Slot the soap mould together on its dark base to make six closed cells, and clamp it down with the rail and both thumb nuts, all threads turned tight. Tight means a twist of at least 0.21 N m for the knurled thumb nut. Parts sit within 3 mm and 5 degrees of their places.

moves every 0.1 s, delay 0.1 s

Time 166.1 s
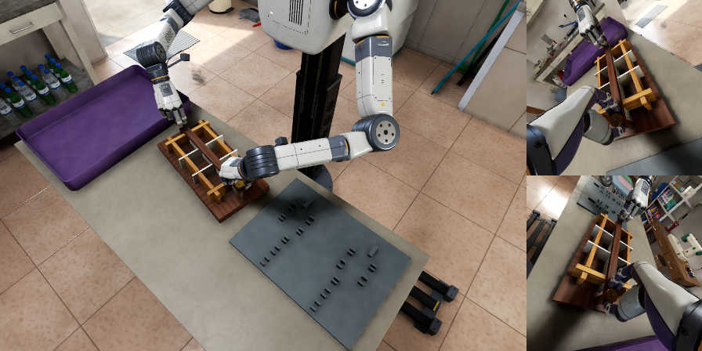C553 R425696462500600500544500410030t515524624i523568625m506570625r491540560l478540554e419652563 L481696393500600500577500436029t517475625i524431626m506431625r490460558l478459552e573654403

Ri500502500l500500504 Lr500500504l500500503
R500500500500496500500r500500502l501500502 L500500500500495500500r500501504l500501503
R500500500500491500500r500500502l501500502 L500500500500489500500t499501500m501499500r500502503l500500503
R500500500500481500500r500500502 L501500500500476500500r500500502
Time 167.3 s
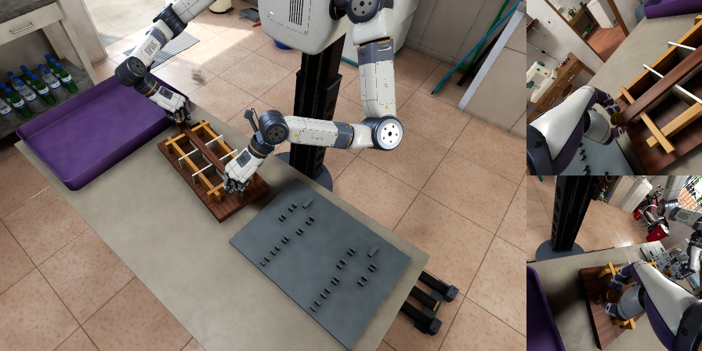C553 R425696462500600499600500495025t515527624i524565625m506567625r491540565l479539560e414650541 L481696393499600501581501558025t515473625i524434626m507433625r490460566l479461559e582667415

R500500501501479500500t500501500e498493483 L500500499500472499500t500495500i500501500m500502500
R500500500500489500500t501517495i499493498m500493497r499501499l500500498 L501500499499485499500t501489497i499506498m499506498r500500499
Rt502531487i498486494m499486493r500500497 Lt503475490i498512495m499512494r500500497l500500498
R501500500t502527490i498488496m499487494l501500497 Lt505468486i497516494m499515493
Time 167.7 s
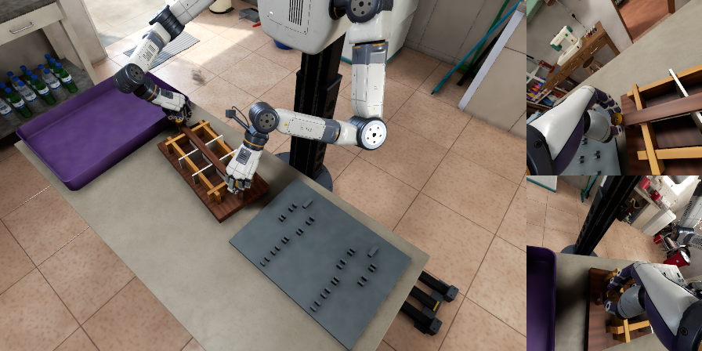C553 R424696463500600500598500521018t517529624i523561625m506564625r490540565l479539559e414648533 L481696393499600500557500582020t514470625i524436626m506435625r490460566l479461559e575673422

Rt501525491i498488496r500500497 Lt504472488i497515495m500513494r500500497l501500497
R502499499500505500500t501528489i498487496m500486494r500500497l501501497e497496504 L501499499500505500500t505470488i497517495m500514495r500500497
R502500499500512500500t501530488i498486495m500485494r500500497e496496510 L501499499500512500500r500500497l501499498
R501500499500517500500t501529488i498487495m500486494r500500497l500500498 L501499499500517500500t504474490i497515495m499512495r500500497l500500498
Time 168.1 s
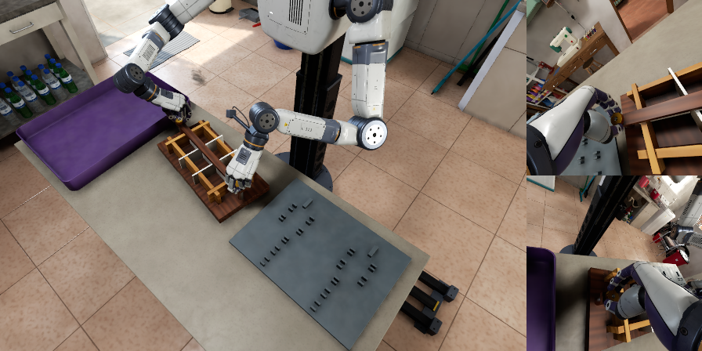C553 R424696463500600500599500517017t516530624i523560625m506563625r490540561l479540555e413647533 L481696393499600500560500580018t515469624i524436626m506436625r490460562l479461556e575672422

R501500499500518500500t501527490i498489496m500487495r500500497l500500498 L500500500500518500500t502475490i497514495m499511495r500500497l500500498
R501500499500519500500t502524491i499491497m500488495l500500498 L500500500500518500500t500483494i498510496m500507497l500500498
R501500499500519500500t503522492i499492497r499501498l500501498 L500500500500518500500t499482494i498511497r500499497l500499498
R502500498500519500500t505520494i499494498m499489496 L500500500501519500500t498480493i498513496m501508497l500499498
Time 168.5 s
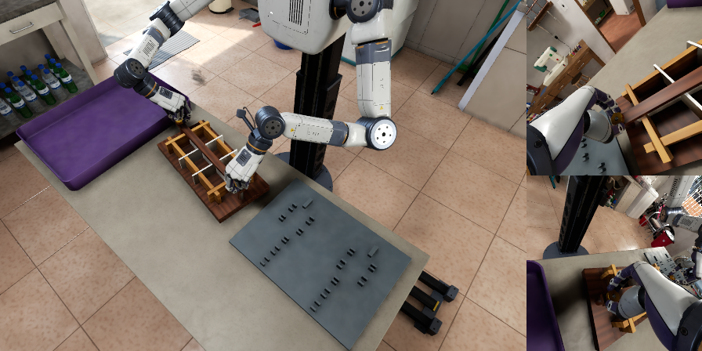C553 R425696463500600500600500493017t512530624i524559625m507565625r491540558l479540553e413647539 L481696393500600500578501563019t519469624i524436626m506436625r491460559l479460553e580669418

R501500498500519500500t506519494i499496498l500501499e504506516 L500500500501519500500t497477491i498514495m500510496
R501500498499519500500t507518495i499496499r500502499l500501499 L500500500500519500500t496476491i498515495r499499499l500499499
R501500498499519500500t506516495i499497499m499491496r500501499 L500500500500518501500t496478493i499513496m500509497
R500500498500515500500t503507499i499499500m500496499 L500499500500514501500t498490498i499506499m500504499
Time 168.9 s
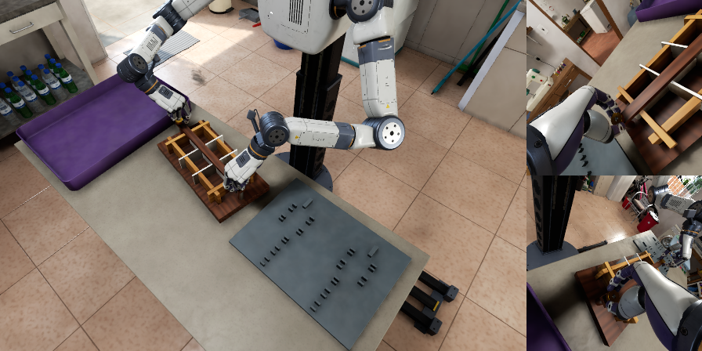C553 R425696463500600500596500472018t512529624i524558624m507565626r490541557l478541552e414649545 L481696393500600500590500544018t520469624i523436625m506437625r490459557l479459552e583665414

Rt500499500i500501500m500501500r500499501l500499501 Lt500501500i500499500m500499500r501501500l500501500
Rt501498500i500503500m500502500r500499501 Lt499503500i500497500m500497500
Rt501496500i500504500m500504500 Lt499505500i500495500m500495500
Rt502495500i500509500m500506500r500500502l500500502 Lt497506500i500495500m501494500r500500503l501501502
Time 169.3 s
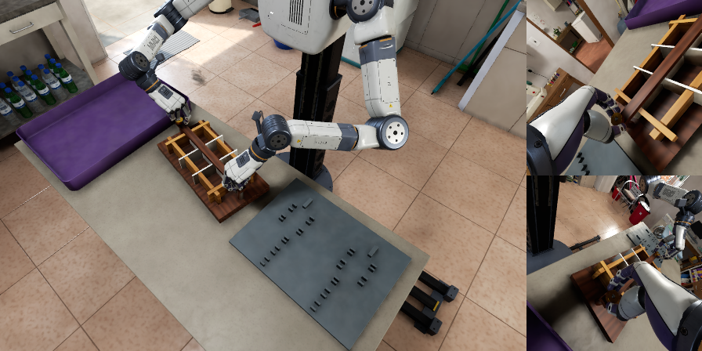C553 R425696462500600500592500460023t511526624i524561625m507567626r490541557l478540552e414649548 L481696393499600500594501533023t520472625i524434626m506434625r491460557l478460552e584663412

Rt503496500i500510500m499504499r500499504 Lt496505500m501496500r499501504l501501505
Rt503498500m499501499l501499505 Lr499500507
Rt502500500i500502501r500500506 Lt497501500
R500500500500498500500t501501500r500501504l500500503 L500500500500497500500l500500502
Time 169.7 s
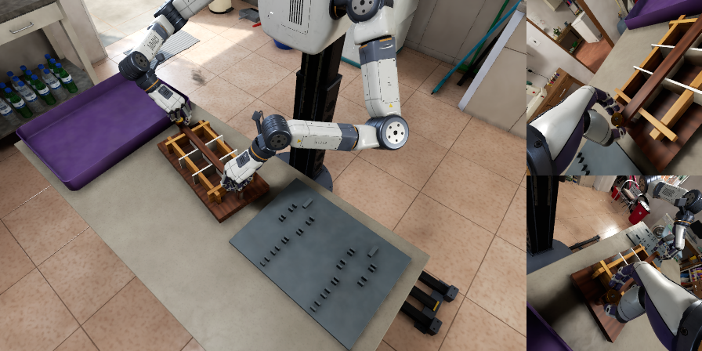C553 R425696462500600500592500460034t514522624i524571625m506571625r490540561l478540556e414649548 L481696393499600500594501533033t517477625i523429626m507430625r490460562l479461556e584663412

R500500500500494500500r500501503l500500502 L500500500500493500500i500501500r500500502l500500502
R500500500500486500500r500500502 L500501500500486500500r500500502
R500500500500478500500t501502500i500497500m500498500l501499502 L500501500500479499500t500497500i500504500m500502501r500500502l500500502
R500500500500473500500t501510500i500494500m500490500 L500500500500474500500t500494500i500507500m500505501
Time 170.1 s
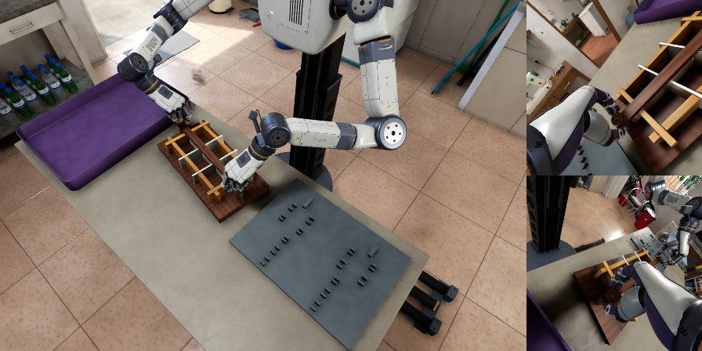C553 R425696463500600500596500472032t514523624i524570626m506570625r490540565l478539559e414649546 L481696393499600500589501545032t515477625i523430626m507430625r490460565l479461558e584665414

R499500500500472500500t500505500 L500500500500472500500m500505500
R500500500500477500500t500504500i500494500m500496500 L500500500500476500500t500495500i500506500m500506500
R500500500500484500500t500503499i500498499 L500500500500483499500t500495499i500501499m500506499
R500500500500491501500t500519494i499492497m500493496r500501498l500501498 L501500500500491499500t501490497i499507498m499506498r500500499
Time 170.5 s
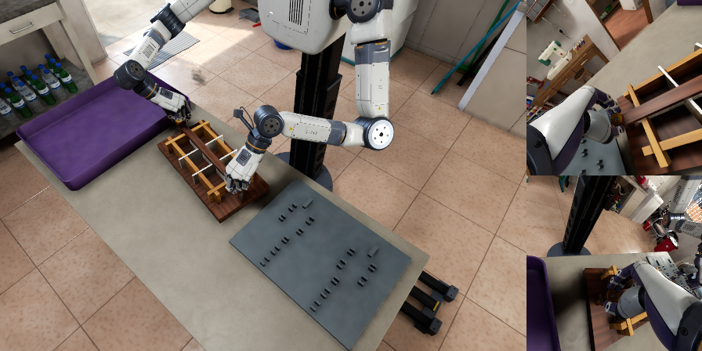C553 R425696463501600500600500505021t516527625i524563626m506564626r490540566l479539560e413648537 L481696393499600500569501573022t515472625i524435626m507435626r490460566l479461559e578670419

Rt502532487i498486494m499485493r500500497l500500497 Lt503478493i498513496m499510495r500500497l500500497
Rt502536484i497484494m499482492l501500497 Lt503478492i498514496m499510495l501500497
Ri497484494m499482492r500500497l501500497 Lt503478492i498515495m500510495r500500497
R501499499500505500500r500500497 L501499500500505500500t503480494i497513496m500509497r500500497l501499498
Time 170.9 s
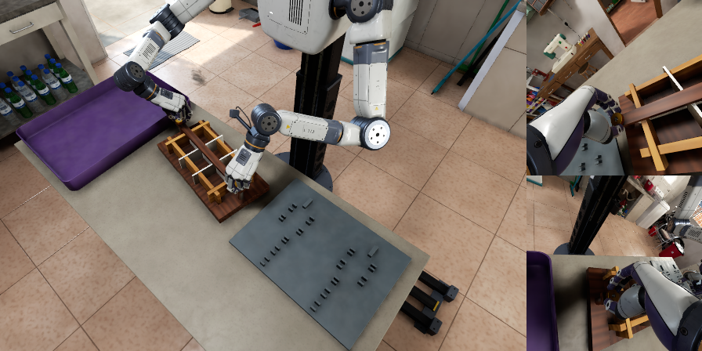C553 R424696463500600500599500511016t517531624i524561624m505564625r490540563l479539557e413648535 L481696393500600500565500576019t514470624i525436626m506437625r490460564l479461557e577671421

R501499499500512500500t501532486i498486495r500500497l500500498 L501499500500512500500l501499498
R502499499500518500500t500530487i498487495m501484493r500500497l500500498 L501499500500518500500r500500497l500500498
R502499499500520500500t500527489i498489496m501485493l500500498 L500500500500520500500t502479493i497514496m500510496r500500497l500500498
R501499499500520500500t501525490i498491497m500486494r500501497l500501498 L500500500500519501500i498515495l500500498
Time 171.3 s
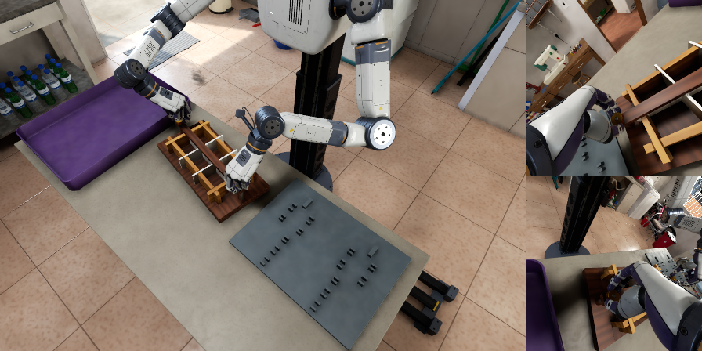C553 R425696463500600500600500494017t515530624i524560624m506564625r491540559l479539554e413649538 L481696393500600500577500564018t517470624i524435626m506437625r490460560l479460554e579669419

R501499498499520500500t502523492i499493498m499488495l500501498 L500500500500519501500m500508496r500499497l500499498
R501499498499520500500t504521493i499494498 L500500501500519500500t497481493i498514495l500499498
R501499498499520500500i499495499r499501499l500501499 L499499501500519500500m500506497
R500499497499515499500t507520494i499497499 L499499501501515500500t494482494r500499499l500499499
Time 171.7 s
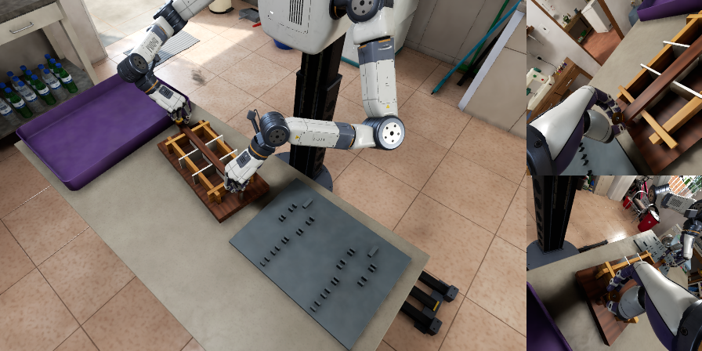C553 R425696463500600500595501469017t510530624i524558624m506565625r491541557l479540552e414650545 L481696392500600500591500543018t520469624i524435626m505438625r490459557l479459552e583665414

R500499497t508519494r499501499l500501499 Lt494480493i498515495m501507497
Rt509519494i499498499r500502499 Lt493478492i498516495m501509496r499498499
Rt510520494 Lt493477491
Rt510521493i499496498
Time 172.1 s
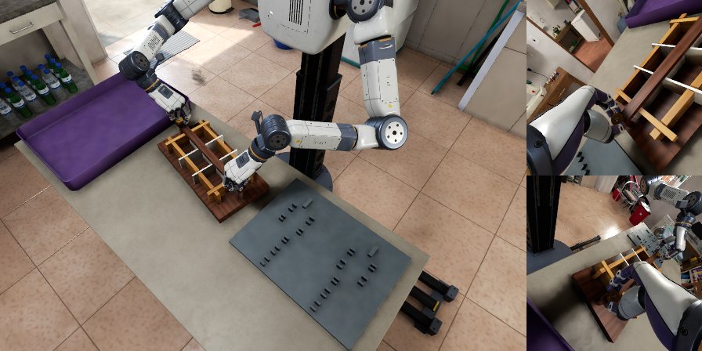C553 R425696463500600500592500461017t510530624i524558624m507565625r490542556l478542551e414650548 L481696393500600500594500534018t520469624i524436626m506437625r490458556l478458551e584663412

Rt506514496i499497499m499491497 Lt495485495i498509497m500506497
Rt501503499i500499500m500498499r500499500 Lt499497499i500502499m500502499
Rt499498500i500501500m500501500 Lt500502500i500499500m500499500r500501500
Rt500497500i500503500m500504500 Lt500503500i500497500m500497500
Rt501494500i500509500m500507500r500500501l500500501 Lt499506500i500493500m500493500r500501501l500500501
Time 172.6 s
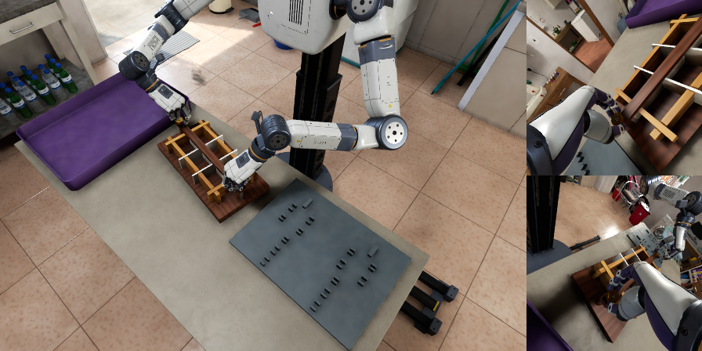C553 R425696463501600500592499461021t510527624i524560624m507567626r490542556l478542551e414650548 L481696393500600500594500534021t521472624i524435626m506436625r490458556l478458551e584663412

Rt503494500i500511500r500499504l501498503 Lt496507500i500493500m500492500r500500503l501502503
Rt503496501i500509501m500502500r500499503l501498505 Lt496505500i500496500m500495500r500501504l500501503
Rt503499501i500504501r500499506l500499503 Lt496502500r500501507l501502505
Rl500499502 Ll500501503
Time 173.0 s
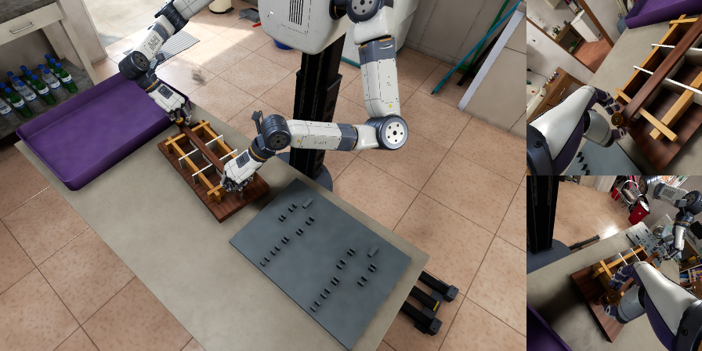C553 R425695462500600499592499460035t513521624i524571625m507572625r490541559l479540554e414650548 L481696393500600501594500533035t517478624i524428626m506428625r490459560l478460554e584663412

Rr500500504l500500503 Lr500500504l500500503
Rr500500502 Lr500500502l500500502
Rr500500502l500501503 Lr500500502
Rr500500502l500500502
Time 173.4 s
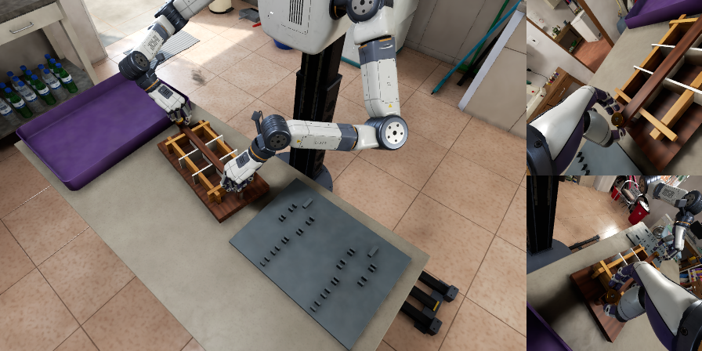C553 R425695462500600500592499460035t514522625i524571625m507572625r490541564l478540558e414650548 L481696393500600500594500533035t516478624i524428626m506428625r490460565l478461558e584663412

Lt499499500i500501499m500501500l501500501
L500500500500497500500t500496500i499503500
Rr500499500 L500501501500494500500t500499500i500501500
L500501501500486500500
L500500501500479500500t500498500i500503500m500502500
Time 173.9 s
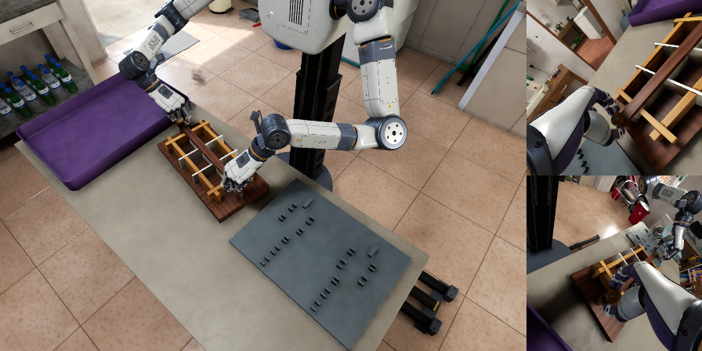C553 R425695462500600500592499460035t514522625i524571625m507572625r490541566l478539559e414650548 L481696393500600501593500537031t515476624i524430626m506429625r490460566l479461559e584664413

L500499501500473500500t500496500i500506500m500510500
L500500500500472500500
L500500500499477500500t500496500m500505500
L501501500499484500500t500496500i500500499m500498499
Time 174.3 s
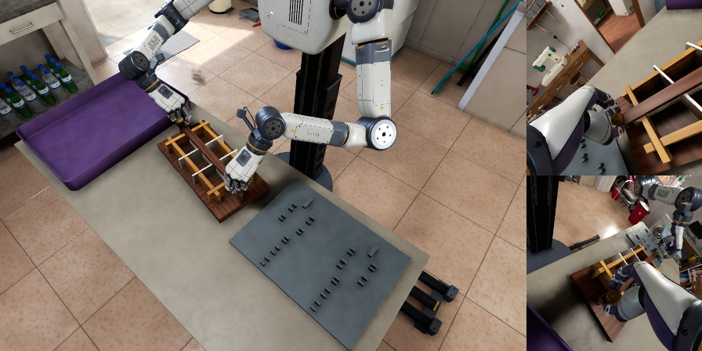C553 R425696462500600500592499460035t514522625i524571625m507572625r490540566l478539559e414650548 L481696393499600501573500568023t515473624i524434626m506435626r490460566l479461559e580669418

L501500501500491500500t500499500i499503499m500502499
L501500501t501484495i498511497m500510496r500500498l500500499
Lt503473489i497518494m500518493r500500497l500500497
Lt503471488i497519494m499517493
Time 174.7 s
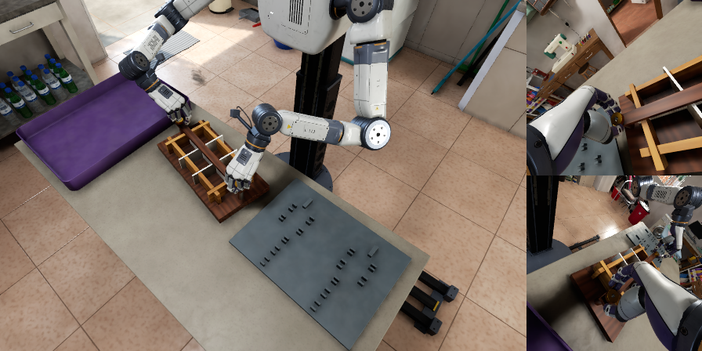C553 R425695462500600500592499460035t514522625i524571625m507572625r490540566l478539559e414650548 L481696393499600500565501576020t515470624i524434626m506435625r490460566l479461559e577672421

L501500500500506499500t504470488m499516493r500500497l501500498
L501500500500513499500t504470487i497519494m499516493r500500497l501499498
L501500500500518500500t504470487i497519493l501499498
L501500500500519500500t503472488i497518493m500515493r500500497l500500498
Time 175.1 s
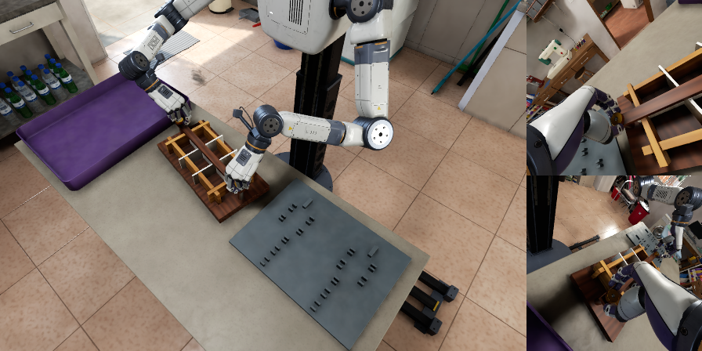C553 R425696462501600500592499460035t514522625i524571625m507572625r490540566l478539559e414650548 L481696393500600500572500569018t516469624i524435626m505438625r490460561l479460555e578670420

L500500500500519500500t501474490i498517494m500513494l500500498
L500500501500520500500t499477491i498516494m500512495r500499497l500500498
L500500501500520500500t496478492i498516495m500510496l500499498
L500500501500519500500t495479492i498515495m501509496r500499498
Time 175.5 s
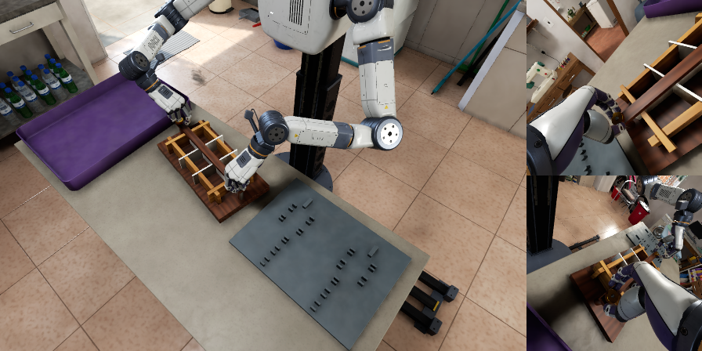C553 R425696462500600500592499460035t514522625i524571625m507572625r490540566l478539559e414650548 L481696392500600500588500548017t521469624i524435625m505439624r490459558l479460553e582666415

L500499502500514500500t493480492r500499498l500499499
L500499502500508501500t492480493m501508497l500499499
Lt491480492r500499499
hold
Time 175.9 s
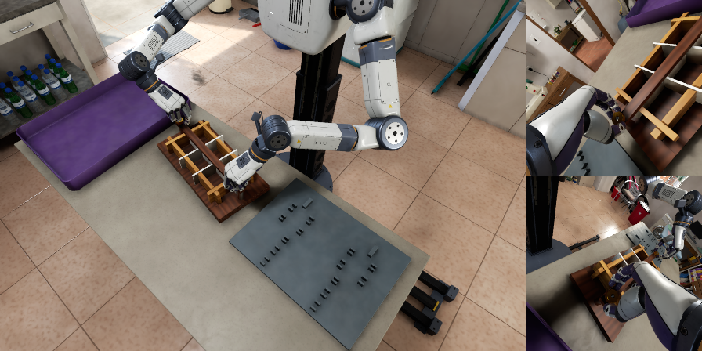C553 R425696462500600500592499460035t514522625i524571625m507572625r490540566l478539559e414650548 L481696392499600500594501534017t522469624i525435625m505440625r490458556l478458551e584663413

Lt490479492r499499499
R500500501 Lt494487496i498510497m501505498r500499500
Lt498497499i500502499m500501499r500501500
Lt500502500i500498500m500498500r500501500
Lt500504500i500497500m500496500
Lt499507500i500494500m500491500r500500501l500501501
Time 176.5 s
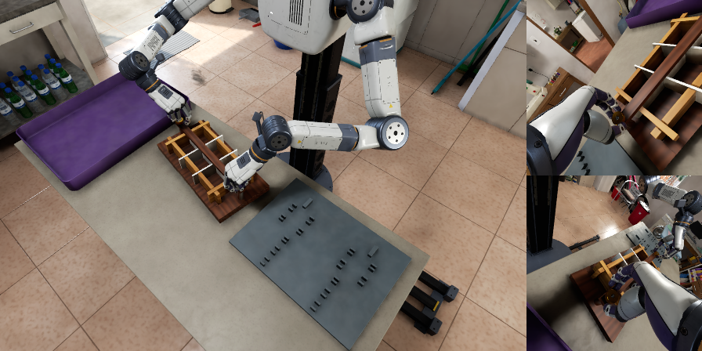C553 R425696462500600500592499460035t514522625i524571625m507572625r490540566l478539559e414650548 L481696392499600500594501534020t522471624i525433626m505438625r490458556l478458551e585663413

Lt496508500i499494499m501490500r500501502l500502504
Lt495504501i499497500m501491500r500501506l500501503
Lt495502501m501497500l501501505
Lm501500500
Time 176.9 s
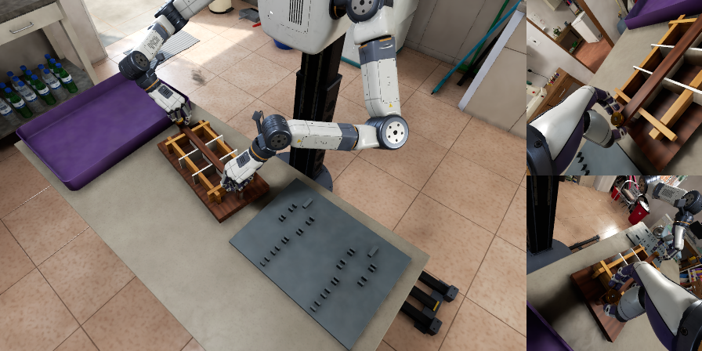C553 R425696463500600499592499460035t514522625i524571625m507572625r490540566l478539559e414650548 L481696393499600500594501533036t518478624i524428625m506427625r490460560l478460554e584663413

Lt498500500m500502500r500500502l500500503
Lr500500502l500500502
Lr500500502
Lr500500502
Rt501499500i500502500m500501500 Lt500503500i500498500m500498500r500500502l500500501
R500496500t501492500i500508500m500508500 L500497500t500508500i500493500m500492500
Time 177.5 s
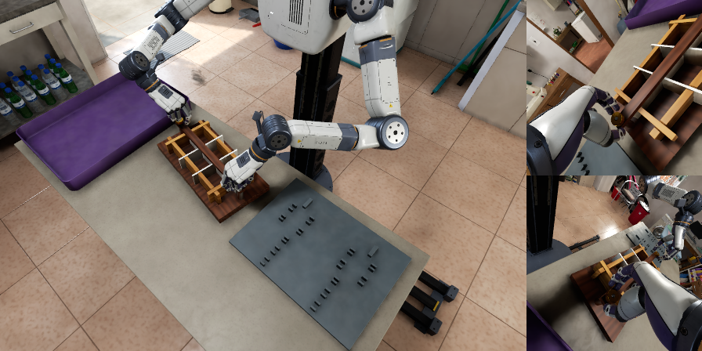C553 R425696463500600500592499460035t514522625i524571625m507572625r490540566l478539559e414650548 L481696393499600500594501533035t515478624i524428626m506429625r490460564l478460558e584663412

R500490500 L500491500
R497475503499500502500 L503475498498500501500l501501501
R493459507496500504500e489481513 L509458494496500503500
R487448514492500507500 L516448489493500506500e520480486
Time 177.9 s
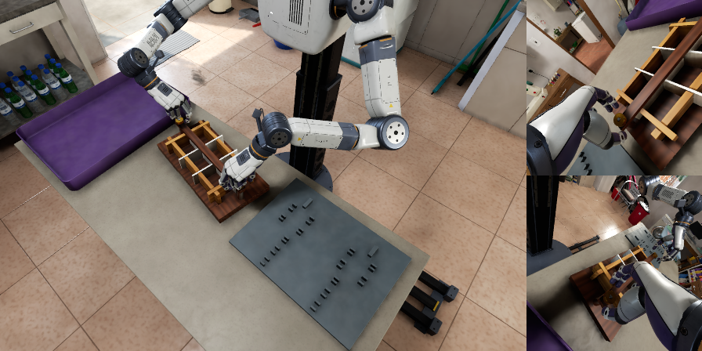C553 R425693463500600500592500460048t515515625i524578625m507579626r490540566l478539559e414649549 L481693393499600500594501533048t515485624i524422626m506421625r490460566l478460559e585662411

R482448520490500509500 L522447485490500509500
R479451522489500510500 L526451483488500510500
R478456522488500510500 L526457482488500510500
R482466518490500508500 L520467485490500508500
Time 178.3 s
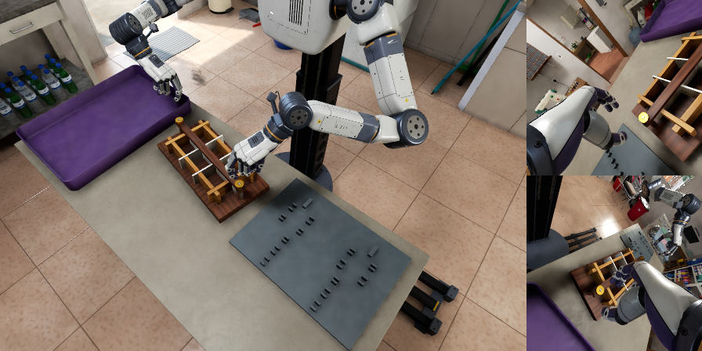C553 R418671469488598487591506460050t515514625i524579625m507579625r490540566l478539559e409638560 L489671386488598487593516532050t515486624i524421626m506421625r490460566l479461560e595654407

R488478512493500505500 L513478490493500506500
R494490505497500502500 L506490495
R497497501
L500500498
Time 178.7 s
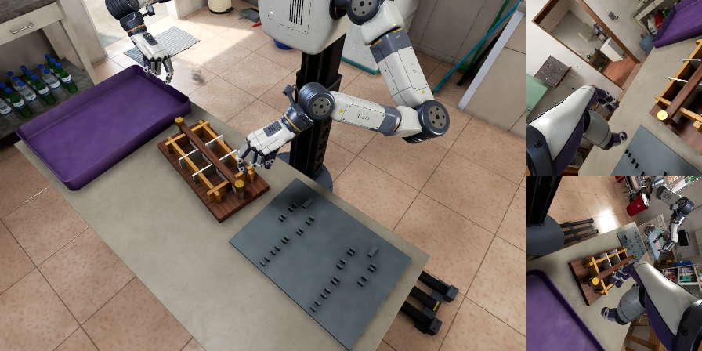C553 R412661474480595476591509459050t515514625i524579625m507579625r490540566l478539559e409632569 L494661382479595477591527530050t515486624i524421626m506421625r490460566l479461560e604649407

hold
hold
hold
hold
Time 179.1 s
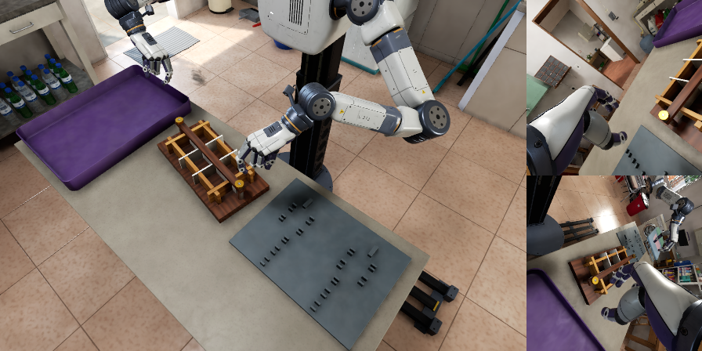C553 R412661474480595476591509459050t515514625i524579625m507579625r490540566l478539559e409632569 L494661381479595477591527530050t515486624i524421626m506421625r490460566l479461560e604649407

hold
hold
hold
hold
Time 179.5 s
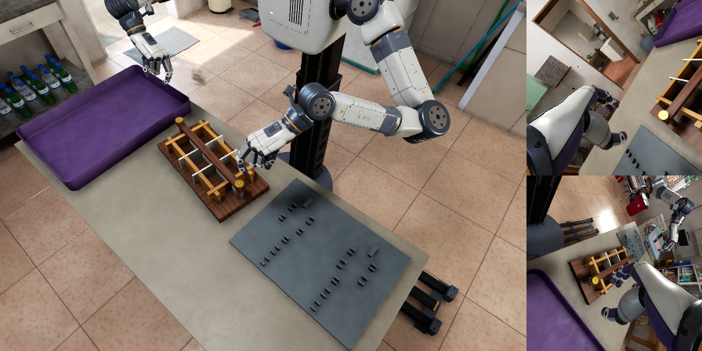C553 R412661474480595476591509459050t515514625i524579625m507579625r490540566l478539559e409632569 L494661381479595477591527530050t515486624i524421626m506421625r490460566l479461560e604649407

hold
hold
hold
hold
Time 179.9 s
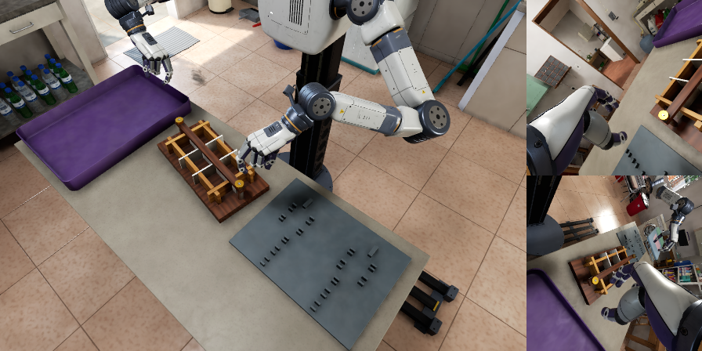C553 R412661474480595476591509459050t515514625i524579625m507579625r490540566l478539559e409632569 L494661382479595477591527530050t515486624i524421626m506421625r490460566l479461560e604649407

done
